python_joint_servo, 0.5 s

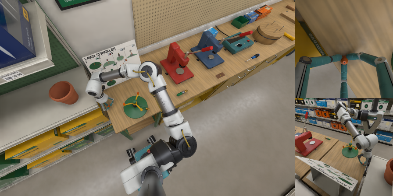R joints 119 7 -126 80 -57 66 29, 548 79 14, 0 0 -100, -88 -48 0, 12, tips 0 -11 199, 12 6 199, -11 7 199. Torso joints 304. Camera 95 -33 907, 37 -20 -91, -48 -88 0
arm.servo_j([2.074, 0.115, -2.194, 1.388, -1.001, 1.152, 0.509])
arm.gripper.move(0.012)
arm.move_thumb(0.000, -0.011, 0.199)
arm.move_index(0.012, 0.006, 0.199)
arm.move_middle(-0.011, 0.007, 0.199)
torso.move(0.304)

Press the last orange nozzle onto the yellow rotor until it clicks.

arm.servo_j([2.120, 0.175, -2.179, 1.428, -0.994, 1.189, 0.489])
arm.gripper.move(0.000)
arm.move_thumb(0.000, -0.003, 0.196)
arm.move_index(-0.002, 0.000, 0.194)
arm.move_middle(0.002, -0.001, 0.194)
